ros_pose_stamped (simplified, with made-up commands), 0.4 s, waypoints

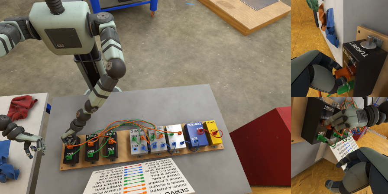R 660 -131 1019, 86 12 -49, -23 96 -16, 20, tips 12 16 104, 12 62 105, 5 36 62, -8 34 55. L 605 -29 906, 69 -1 -73, 0 100 -1, 3, tips 8 -34 102, 12 -60 106, 5 -38 52, -9 -36 47. Base. Camera 828 318 1778, -48 9 -87, 12 99 4
right_pose: {position: {x: 0.6602, y: -0.1309, z: 1.0185}, orientation: {x: -0.140, y: 0.851, z: -0.012, w: 0.506}}
right_gripper: {position: 0.0204}
right_thumb: {thumb_x: 0.0124, thumb_y: 0.0163, thumb_z: 0.1040}
right_index: {index_x: 0.0124, index_y: 0.0624, index_z: 0.1054}
right_middle: {middle_x: 0.0052, middle_y: 0.0362, middle_z: 0.0620}
right_ring: {ring_x: -0.0082, ring_y: 0.0339, ring_z: 0.0554}
left_pose: {position: {x: 0.6047, y: -0.0286, z: 0.9063}, orientation: {x: -0.002, y: 0.930, z: -0.007, w: 0.369}}
left_gripper: {position: 0.0025}
left_thumb: {thumb_x: 0.0078, thumb_y: -0.0338, thumb_z: 0.1015}
left_index: {index_x: 0.0117, index_y: -0.0602, index_z: 0.1065}
left_middle: {middle_x: 0.0052, middle_y: -0.0377, middle_z: 0.0525}
left_ring: {ring_x: -0.0089, ring_y: -0.0365, ring_z: 0.0467}
base: {forward: 0.0000, left: 0.0000, turn_left: 0.000}

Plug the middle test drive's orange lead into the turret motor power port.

right_pose: {position: {x: 0.6610, y: -0.1302, z: 1.0185}, orientation: {x: -0.140, y: 0.851, z: -0.013, w: 0.506}}
right_gripper: {position: 0.0202}
right_thumb: {thumb_x: 0.0124, thumb_y: 0.0164, thumb_z: 0.1040}
right_index: {index_x: 0.0119, index_y: 0.0624, index_z: 0.1057}
right_middle: {middle_x: 0.0048, middle_y: 0.0367, middle_z: 0.0616}
right_ring: {ring_x: -0.0082, ring_y: 0.0338, ring_z: 0.0554}
left_pose: {position: {x: 0.6061, y: -0.0352, z: 0.9136}, orientation: {x: -0.001, y: 0.930, z: -0.001, w: 0.367}}
left_gripper: {position: 0.0046}
left_thumb: {thumb_x: 0.0084, thumb_y: -0.0311, thumb_z: 0.1018}
left_index: {index_x: 0.0117, index_y: -0.0637, index_z: 0.1062}
left_middle: {middle_x: 0.0052, middle_y: -0.0377, middle_z: 0.0524}
left_ring: {ring_x: -0.0088, ring_y: -0.0356, ring_z: 0.0472}
base: {forward: 0.0001, left: 0.0001, turn_left: 0.000}
